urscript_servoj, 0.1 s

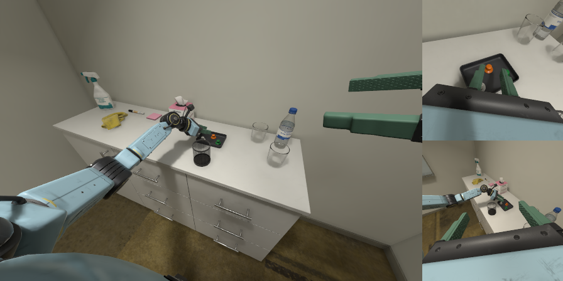R joints 60 43 -22 136 -96 69 8, 367 -82 411, 44 84 -31, 90 -40 18, 110. L joints 41 33 -24 68 -106 50 -39, 664 288 78, 69 -50 -53, -59 -81 0, 33. Torso joints 251. Camera 101 33 495, 73 30 -62, 38 -93 0
servoj([1.0464, 0.7543, -0.3781, 2.3791, -1.6771, 1.2100, 0.1398]) # right
rq_move(0) # right
servoj([0.7231, 0.5779, -0.4163, 1.1824, -1.8544, 0.8791, -0.6891]) # left
rq_move(177) # left
set_torso([0.251])

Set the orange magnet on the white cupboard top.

servoj([1.0458, 0.7542, -0.3780, 2.3784, -1.6768, 1.2097, 0.1389]) # right
servoj([0.7297, 0.5684, -0.4198, 1.1648, -1.8558, 0.8744, -0.6967]) # left
